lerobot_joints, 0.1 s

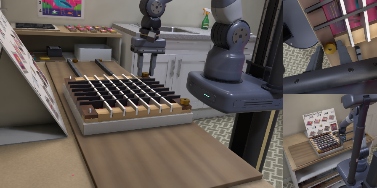R joints 0 24 114 0 42 -89, 386 0 79, 0 0 -100, 100 -1 0, 33. Torso joints 534. Base. Camera 740 858 329, -35 -87 -34, -94 34 9
{"j1.pos": 0.0, "j2.pos": 24.4, "j3.pos": 113.5, "j4.pos": -0.3, "j5.pos": 42.2, "j6.pos": -89.0, "grip.pos": 30, "t1.pos": 533.5, "forward.pos": 0.0, "left.pos": 0.0, "turn_left.pos": 0.0}

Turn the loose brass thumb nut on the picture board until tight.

{"j1.pos": 0.0, "j2.pos": 24.5, "j3.pos": 113.5, "j4.pos": -0.3, "j5.pos": 42.2, "j6.pos": -88.5, "grip.pos": 0, "t1.pos": 533.5, "forward.pos": 0.1, "left.pos": 0.0, "turn_left.pos": 0.0}
